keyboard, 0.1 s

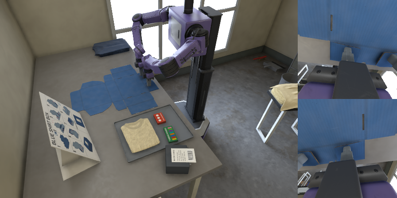R -100 868 1291, 1 100 -3, -38 3 92, 0. L -39 868 1146, -1 100 2, -38 -3 92, 0. Base. Camera 894, -3 66 75, 100 5 0

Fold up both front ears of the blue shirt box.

R> r1 z5
